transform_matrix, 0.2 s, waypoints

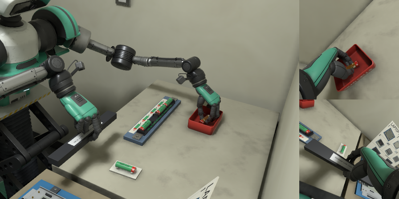R 444 -93 112, -1 0 -100, 100 1 -1, 30, tips 15 22 124, 23 67 126, 6 67 125, -10 43 55, -22 42 51. L 691 330 24, 0 -1 -100, -99 17 0, 12, tips 15 -32 125, 23 -58 125, 7 -59 125, -10 -43 56, -22 -42 51. Base. Camera 927 -680 651, -38 79 -48, 88 46 6
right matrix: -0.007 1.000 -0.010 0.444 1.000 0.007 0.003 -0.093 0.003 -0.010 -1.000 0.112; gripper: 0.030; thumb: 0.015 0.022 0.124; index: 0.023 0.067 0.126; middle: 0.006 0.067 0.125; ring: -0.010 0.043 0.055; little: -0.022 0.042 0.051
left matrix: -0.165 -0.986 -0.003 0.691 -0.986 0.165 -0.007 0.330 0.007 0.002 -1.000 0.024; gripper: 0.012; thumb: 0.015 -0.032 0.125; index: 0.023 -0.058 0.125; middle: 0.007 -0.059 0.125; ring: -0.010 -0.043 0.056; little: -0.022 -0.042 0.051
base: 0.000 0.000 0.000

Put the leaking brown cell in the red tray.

right matrix: -0.007 1.000 -0.010 0.444 1.000 0.007 0.003 -0.093 0.003 -0.009 -1.000 0.112; gripper: 0.015; thumb: 0.017 0.050 0.116; index: 0.022 0.052 0.121; middle: 0.006 0.054 0.120; ring: -0.011 0.044 0.055
left matrix: -0.165 -0.986 -0.003 0.691 -0.986 0.165 -0.006 0.330 0.007 0.002 -1.000 0.023; gripper: 0.001; thumb: 0.018 -0.061 0.113; index: 0.021 -0.044 0.120; middle: 0.006 -0.047 0.119; ring: -0.010 -0.042 0.056; little: -0.021 -0.041 0.051
